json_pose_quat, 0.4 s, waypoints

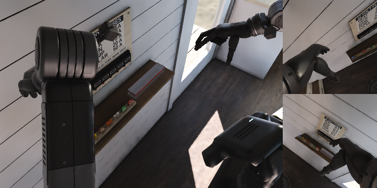R 298 -339 387, 17 26 -95, 96 18 22, 96, tips 15 -12 123, 24 105 124, 6 106 125, -10 40 67, -21 39 61. L 451 150 506, 0 0 -100, -100 0 0, 96, tips 15 12 123, 21 -106 124, 4 -106 125, -13 -107 122, -28 -104 102. Base. Camera 127 289 906, 38 -51 -77, -79 -61 1
{"right": {"position": [0.298, -0.339, 0.387], "rotation": [0.013, -0.619, -0.769, -0.156], "gripper": 0.096, "thumb": [0.015, -0.012, 0.123], "index": [0.024, 0.105, 0.124], "middle": [0.006, 0.106, 0.125], "ring": [-0.010, 0.040, 0.067], "little": [-0.021, 0.039, 0.061]}, "left": {"position": [0.451, 0.150, 0.506], "rotation": [0.000, -0.707, 0.707, 0.001], "gripper": 0.096, "thumb": [0.015, 0.012, 0.123], "index": [0.021, -0.106, 0.124], "middle": [0.004, -0.106, 0.125], "ring": [-0.013, -0.107, 0.122], "little": [-0.028, -0.104, 0.102]}, "base": [0.000, 0.000, 0.000]}

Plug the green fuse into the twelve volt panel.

{"right": {"position": [0.331, -0.317, 0.354], "rotation": [0.004, -0.644, -0.754, -0.126], "gripper": 0.072, "thumb": [0.015, 0.004, 0.124], "index": [0.024, 0.085, 0.126], "middle": [0.006, 0.089, 0.125], "ring": [-0.010, 0.040, 0.066], "little": [-0.021, 0.039, 0.059]}, "left": {"rotation": [-0.001, -0.707, 0.707, 0.001]}}
